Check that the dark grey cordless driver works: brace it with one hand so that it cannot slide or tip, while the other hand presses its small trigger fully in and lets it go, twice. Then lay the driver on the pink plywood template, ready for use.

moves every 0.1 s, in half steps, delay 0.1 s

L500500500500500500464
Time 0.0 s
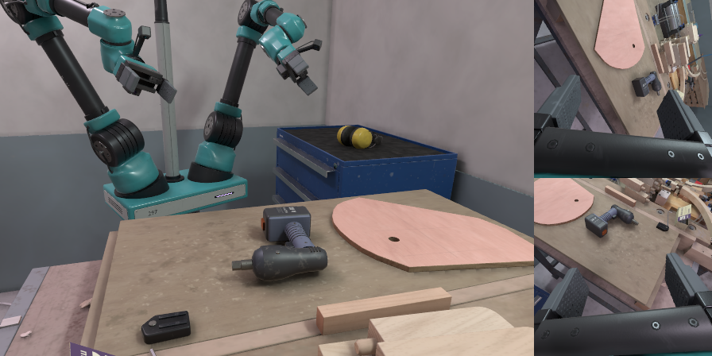C518 R434514464564540434442469425094 L530510518549554431463442428094

R507496496499498499500 L500504492501502499500
R518490487500496497500 L498510479504506498500
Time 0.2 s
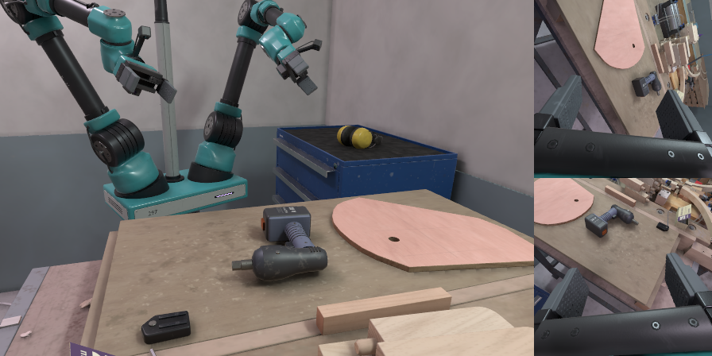C518 R434514464564540434442469425094 L530510518549554431462442428087

R536484474498492496500 L495522456508510497500
R557474457497488492500 L491532434513516495500
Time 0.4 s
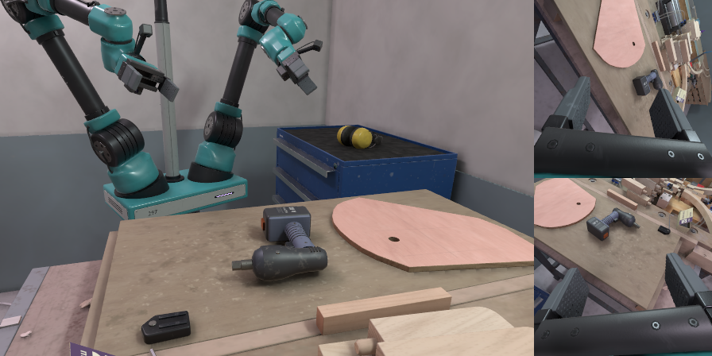C518 R437513462566539435443469424094 L529511515547555431460444428069

R576468443498482490500 L489544410518524495500
R590466434498478490500 L487550394521528492500
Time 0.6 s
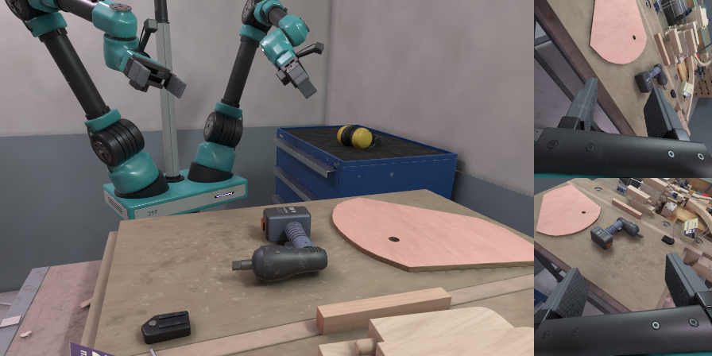C518 R444510456570536439446470421094 L528515506543558431454449428058

R590470434497478492500 L487552394521526492500
R583478438498478493500 L486548404518524492500
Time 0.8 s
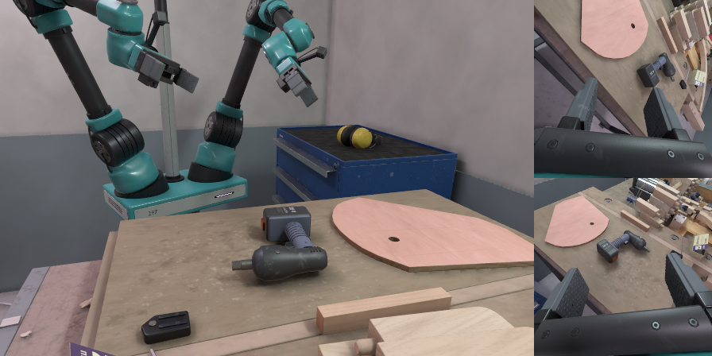C518 R454507449576533445452472417094 L527521494538563432445457429058

R578484441501478496500 L488544411517524494500
R586494433503476500500 L487548400520526494500
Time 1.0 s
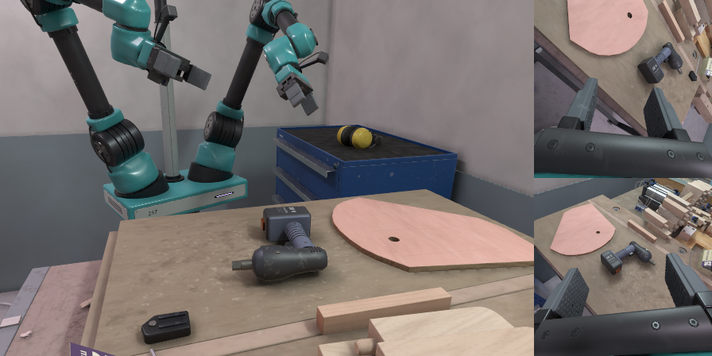C518 R463505442581532451459473413094 L525526484534567434437463431058

R591504430504474504500 L487552394521528492500
R591520424506474508500 L487554389521530492500
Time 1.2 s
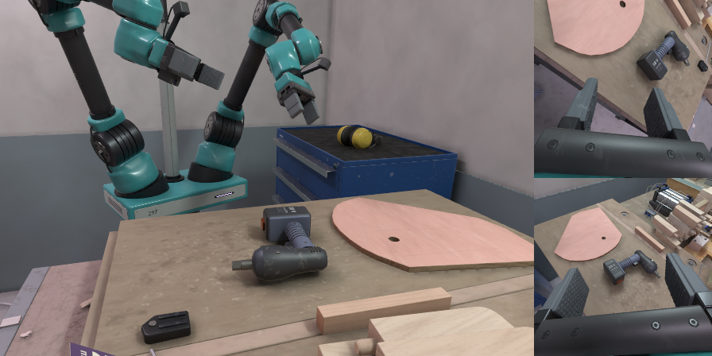C518 R473505435585533460468474409094 L524531473529571436430470435058

R586534421509474511500 L486554387521530492500
R576548423510476515500 L486554390521530492500
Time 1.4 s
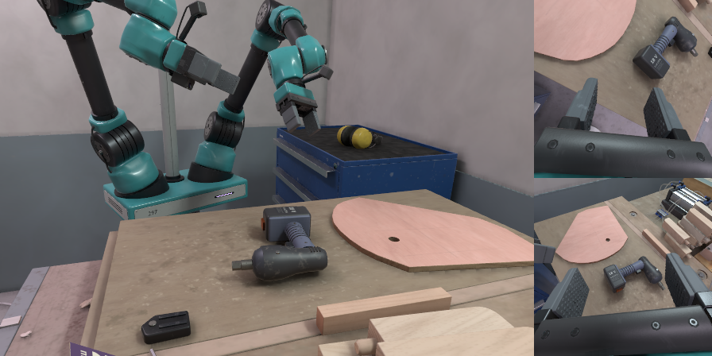C518 R482508426587538470478475406094 L523537461524576439422477441058

R570562420510478521500 L487556389522530491500
R557576422511482524500 L487554389522530491500
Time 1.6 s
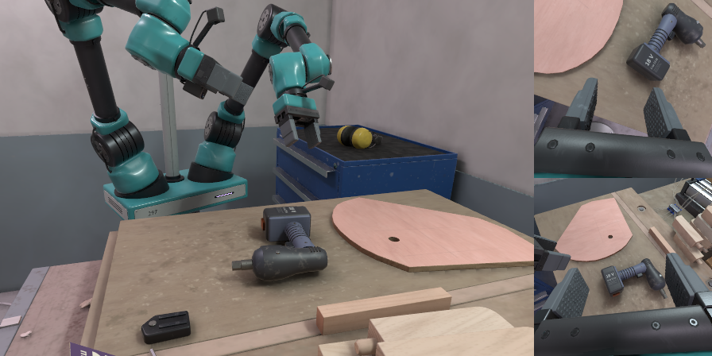C518 R490514418587545480488478403094 L521543448519581444415485449058

R546586422512486528500 L487554389521530492500
R533594424514488532500 L487556389520528491500
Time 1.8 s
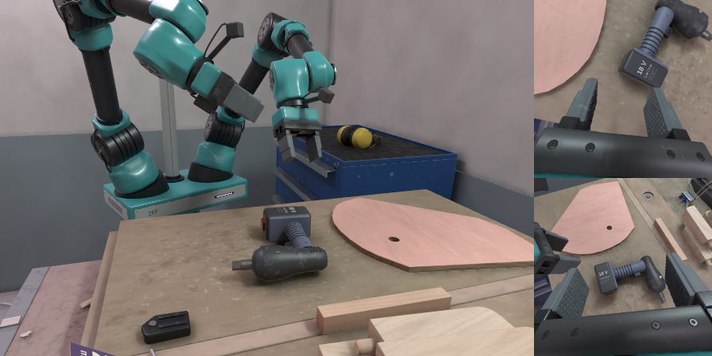C518 R496523409583554487497482402094 L520549436516585449410492458058

R523598426514492535500 L487554391520528491500
R509604426512498536500 L487548400520526491500
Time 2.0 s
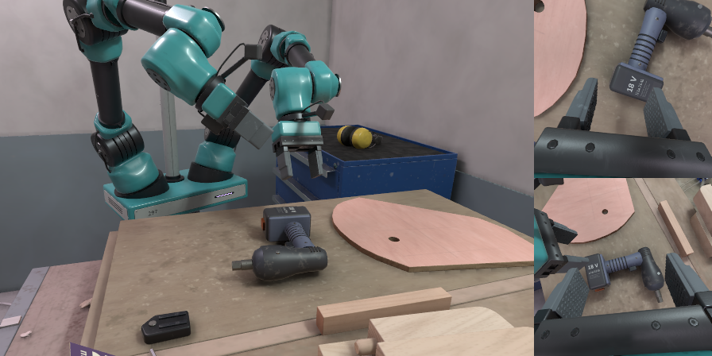C518 R499534401576565494503488401094 L518555424513588455405498468058

R501604432512500536500 L492540418517522494500
R494596439511502535500 L493530441511516497500
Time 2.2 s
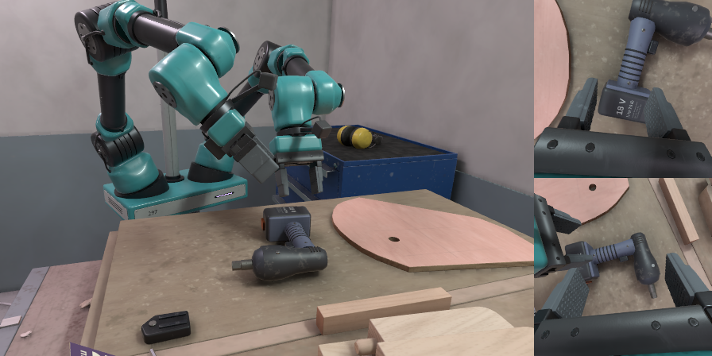C518 R500545393566575498505493400094 L517560414512591460403503477058

R492582451506504531500 L498518465506510497500
R492558465503504523500 L498506482
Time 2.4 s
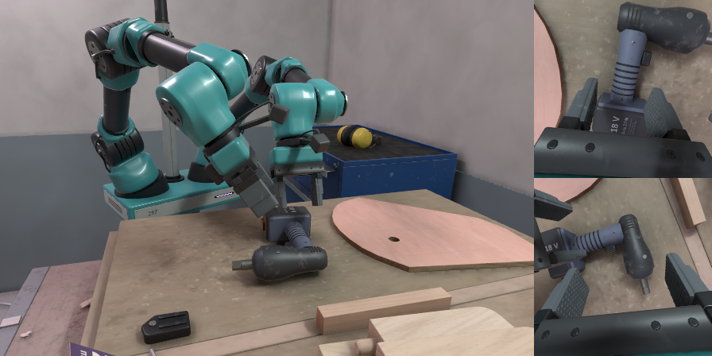C518 R499555386555583501505498400094 L517563408510593463402504482058

R494536478503504514500
R497516489502502507500
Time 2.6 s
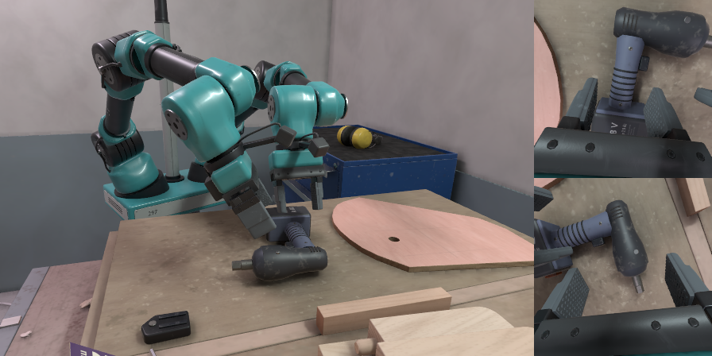C518 R498561383549587501503500400094 L516564407511593464401505483058

hold
hold
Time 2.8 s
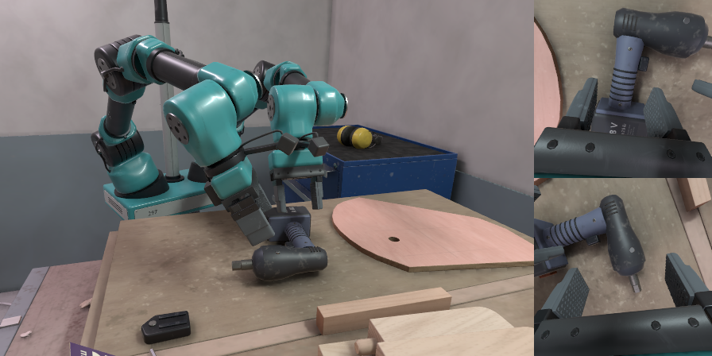C518 R498562382547588502503500400094 L516564407511593464402505483058

L500500500501500499500
hold
L500500500500500500500
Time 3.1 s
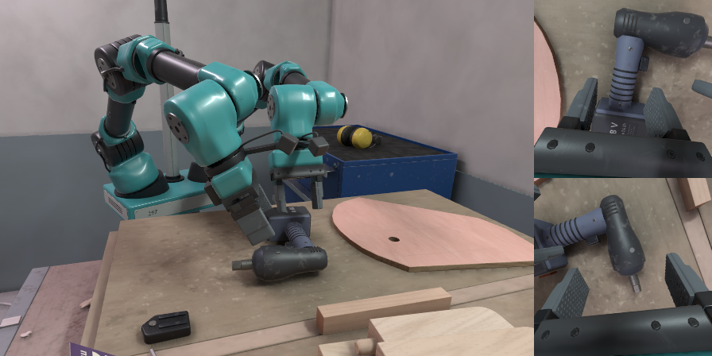C518 R498562382547588501503500400094 L517564407511593464402505483058

hold
R500506497 L501508499
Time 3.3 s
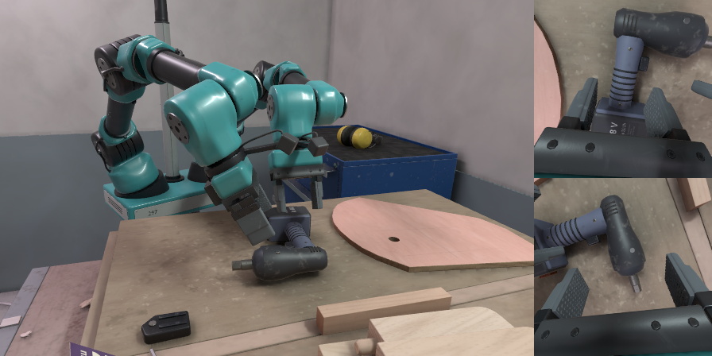C518 R498562382547588501503500400094 L516564407511593464402505483058

R501516496 L501516496
R504530493 L500530494500502500500
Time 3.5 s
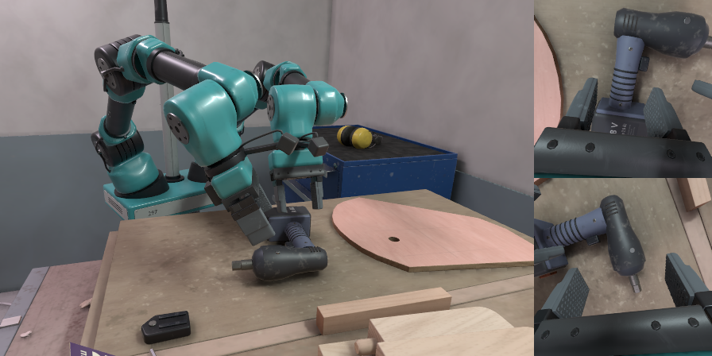C518 R498563382547588501503500400094 L517564406511593464402505483058

R506540494 L498542496
R506550494 L500552497
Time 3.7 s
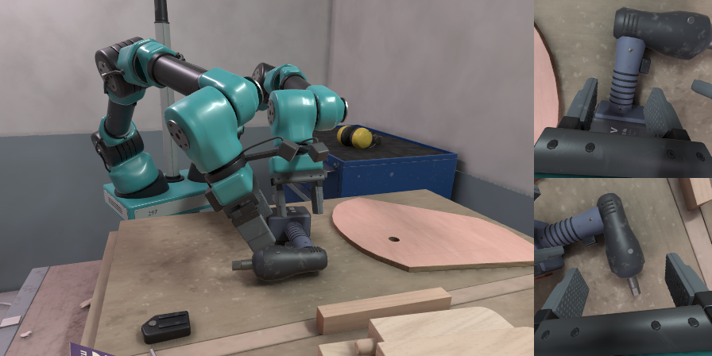C518 R498566381547588501503500400094 L517567406511593464401505484058

R507554496 L501548499
R510550498 L501540499
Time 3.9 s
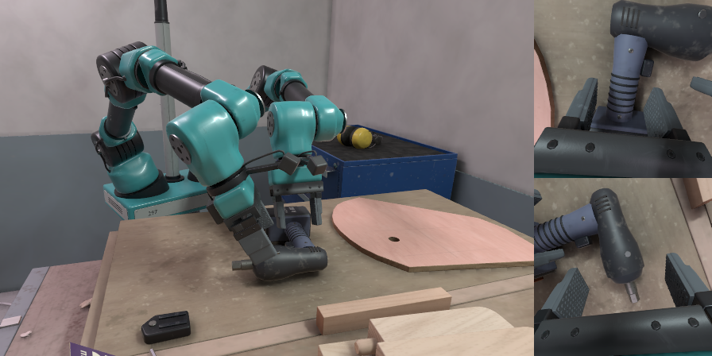C518 R498571381547588502503500400094 L516573405511593464401505484058

R511542500 L501532499500500500460
R511534500 L500522500500500500460
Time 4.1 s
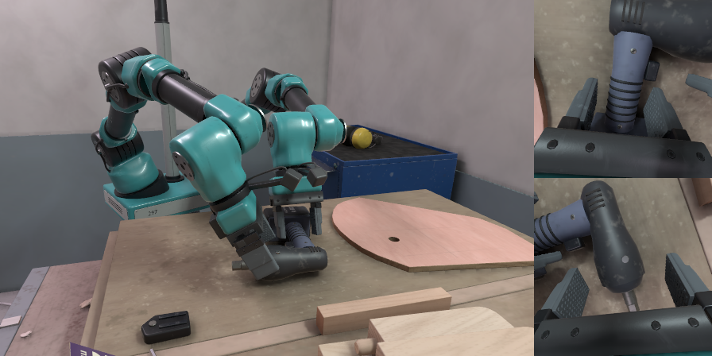C518 R500577381547588502503500400094 L517577405511593464401505484058

R510522501 L500512500500500500460
R509512503 L500502500500500500460
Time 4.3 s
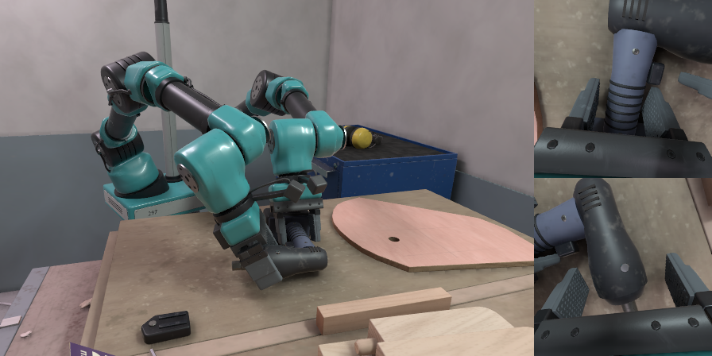C518 R501581381547588502503500400094 L517580405511593464401505484049

R507508501 L500500500500500500460
hold
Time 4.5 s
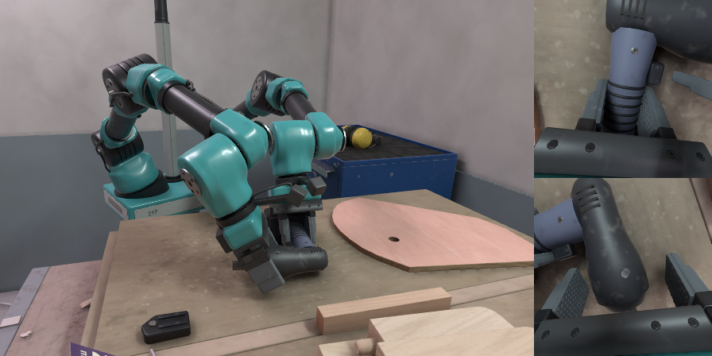C518 R502582381547588502503500400094 L517581405511593464401505484037

hold
hold
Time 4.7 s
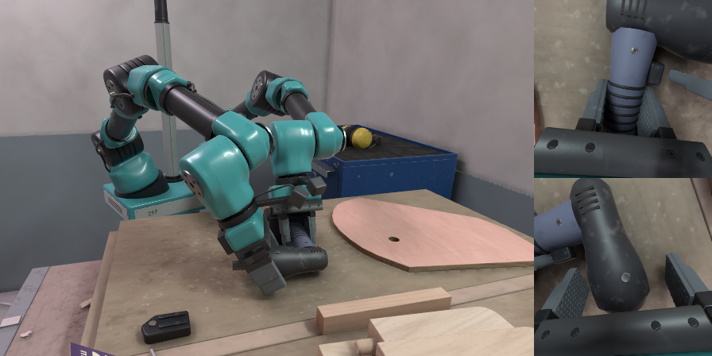C518 R502583381547588502503500400094 L517581405511593464401505484037

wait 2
R509500503
R516500504 L500500500
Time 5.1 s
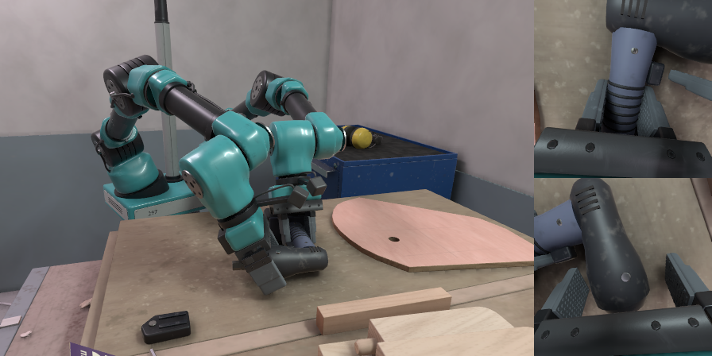C518 R502583381547588502503500400094 L517581405511593464401505484037

R520500505 L496500499500502500500
R520500502 L493500499500504500500
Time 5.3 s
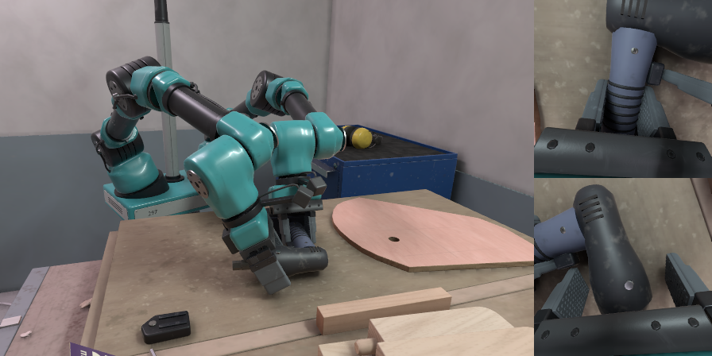C518 R504583381547588502503500400094 L517581405511593464401505484037

R520500502 L490500499500506500500
R520502505 L487500499
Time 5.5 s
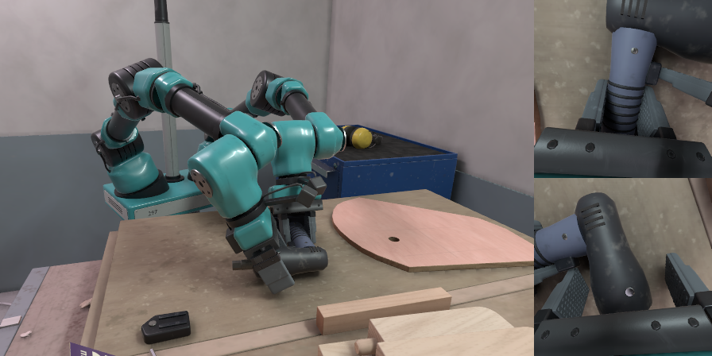C518 R506582381547588502503500400094 L517581405511593464401505485037

R516500504 L486500498
hold
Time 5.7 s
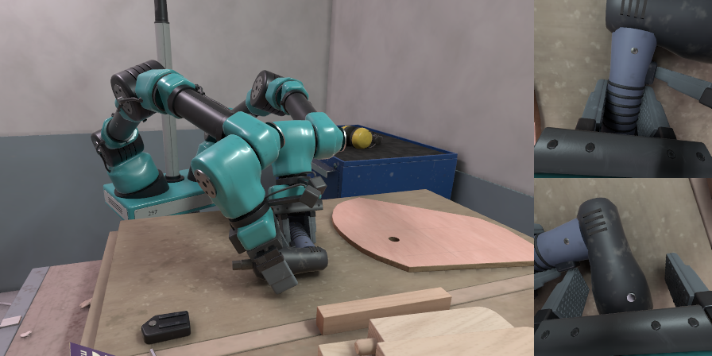C518 R507583381547588502504500400094 L517581405511593464401505485037

hold
hold
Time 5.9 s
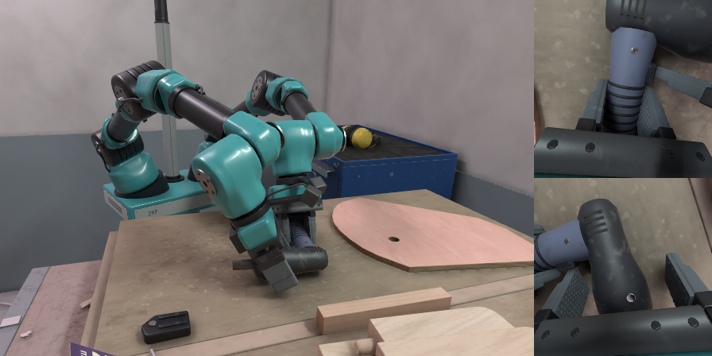C518 R507582381546589502505500400094 L517581405511593464401505485037

hold
hold
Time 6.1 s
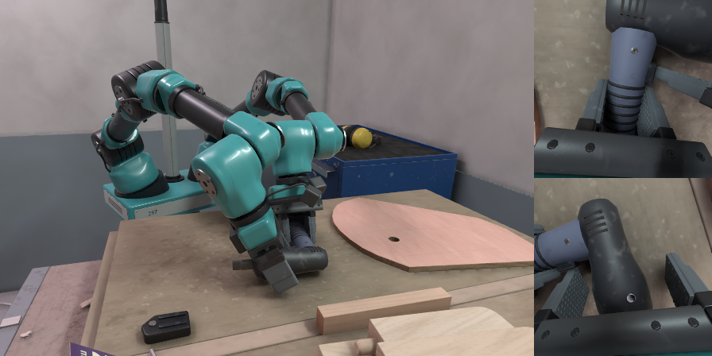C518 R507582381546589502505500400094 L517581405511593464401505485037

hold
hold
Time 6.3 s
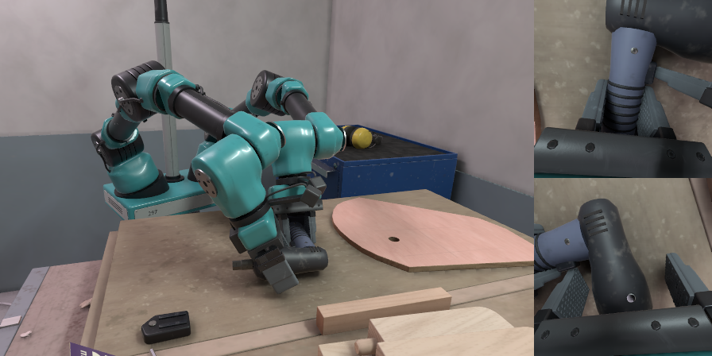C518 R507582381546589502505500400094 L517581405511593464401505485037

R513502504
R514502505 L483500498500508500500
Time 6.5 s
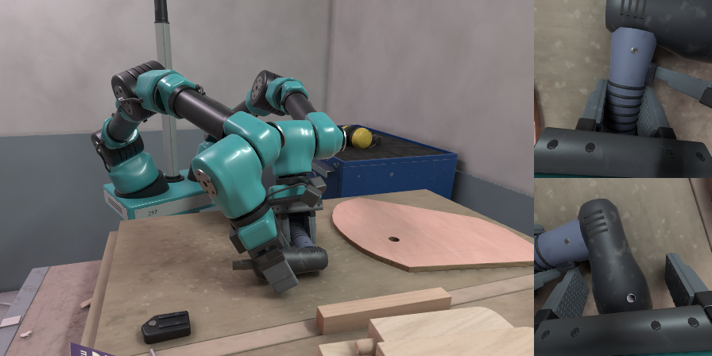C518 R507582381546589502505500400094 L517581405511593464401505485037

hold
hold
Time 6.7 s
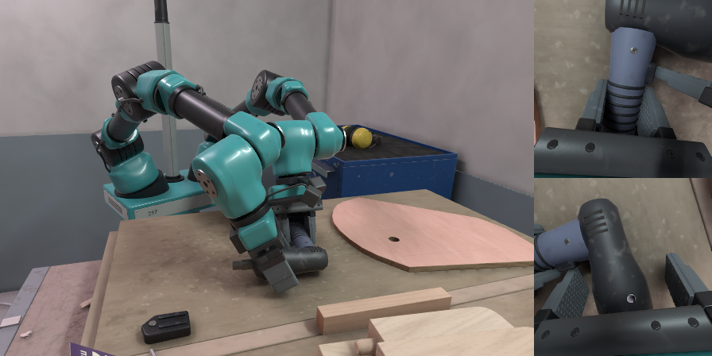C518 R507582381546589502505500400094 L517581405511593464401505485037

R514500502
hold
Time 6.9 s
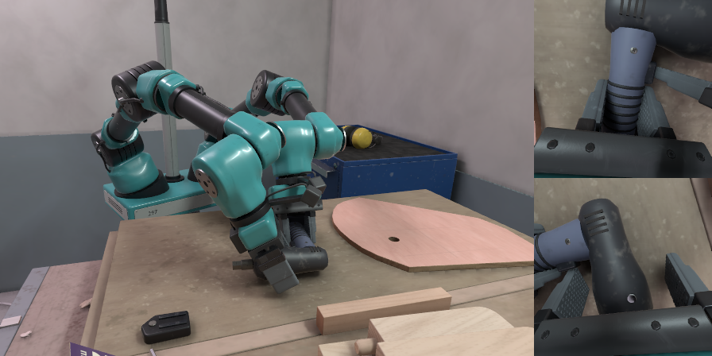C518 R507582381546589503506500400094 L517581405511593464401506485037

hold
hold
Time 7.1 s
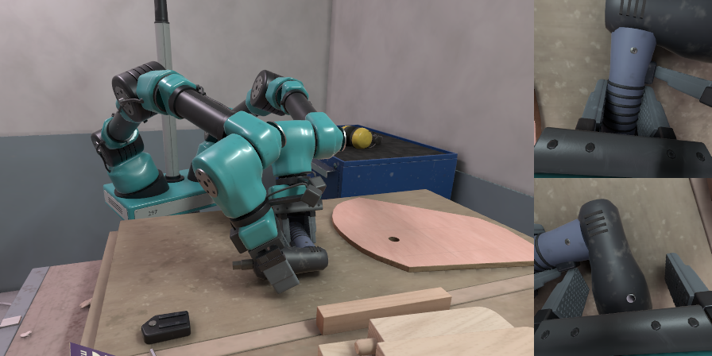C518 R507582381546589503506500400094 L517581405511593464401506485037

hold
hold
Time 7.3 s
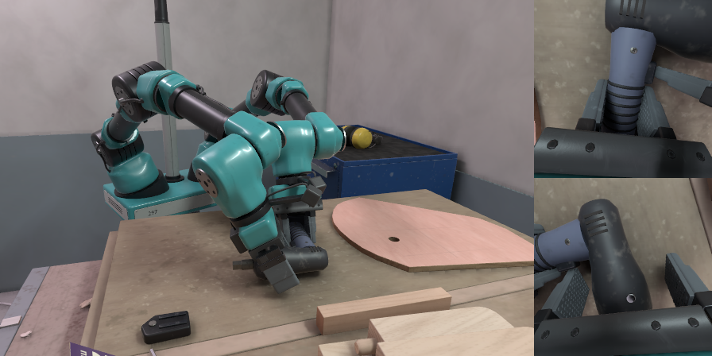C518 R507582381546589503506500400094 L517581405511593464401506485037

hold
R506502503 L487500496500504500500
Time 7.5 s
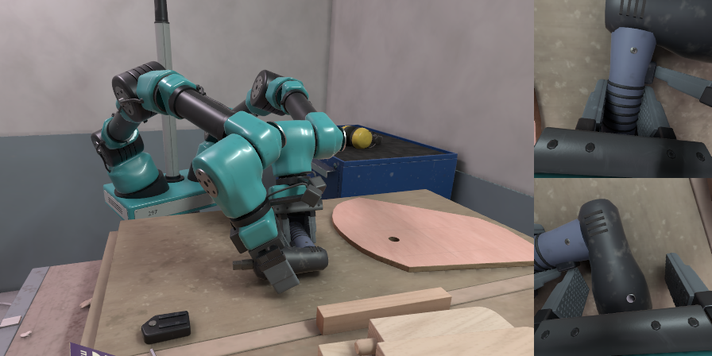C518 R507582381546589503506500400094 L517581405511593464401506485037

R496502502 L491500497500502500500
R483502498 L496500499
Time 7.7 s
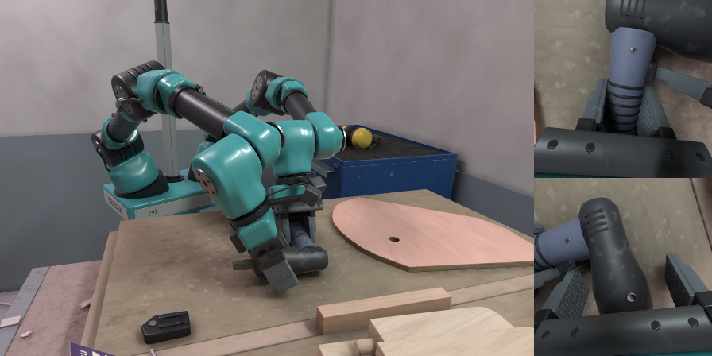C518 R506582381546589503505500400094 L517581405511593464401506485037

R479500496 L499500499500500500500
R484500496500504500500 L500500500
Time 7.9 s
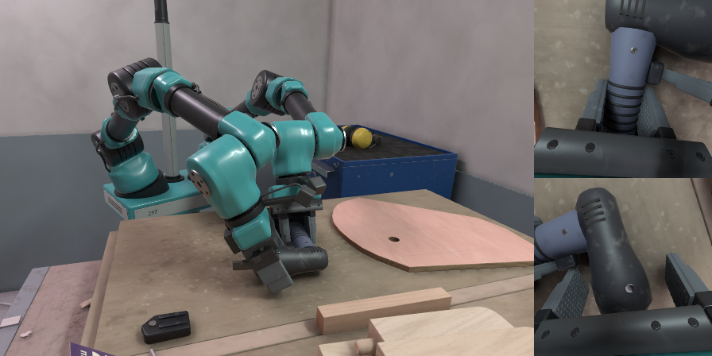C518 R504582381547588502504500400094 L517581405511592463401505485037

hold
R504500501
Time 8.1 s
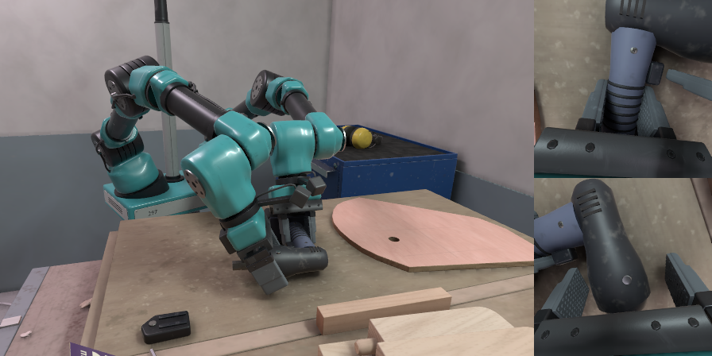C518 R503582381547588502503500400094 L517581405511593464401506485037

R514500502
R521500504 L496500499500502500500
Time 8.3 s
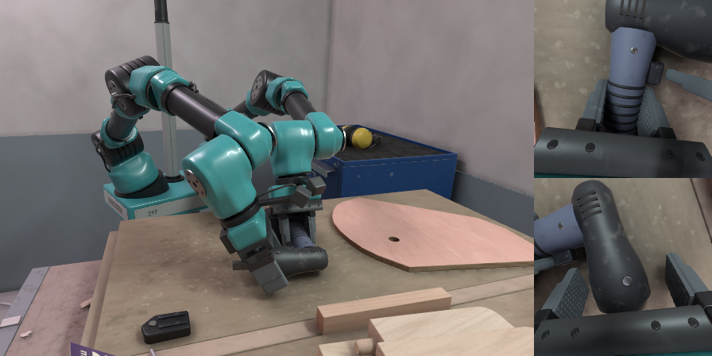C518 R503583381547588501503500400094 L517581405511593464401506485037

R526500505 L491500497500504500500
R523500505 L486500498499506501500
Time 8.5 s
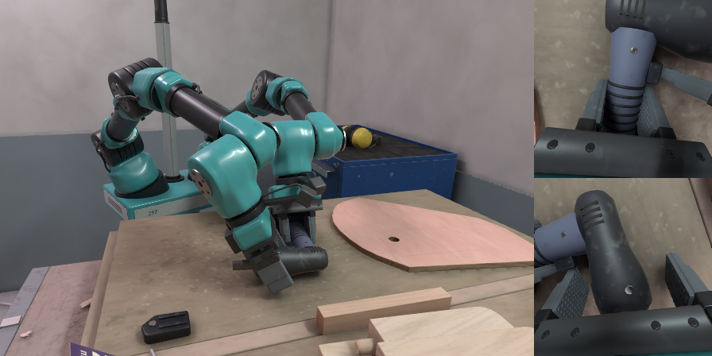C518 R505582381547588501503500400094 L517581405511593464401506485037

R520502505 L483500498
hold
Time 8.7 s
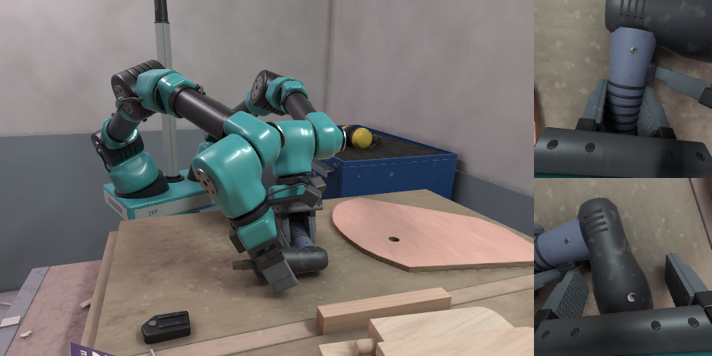C518 R507582381546589502504500400094 L517581405511592463401505485037

L483500498501508501500
hold
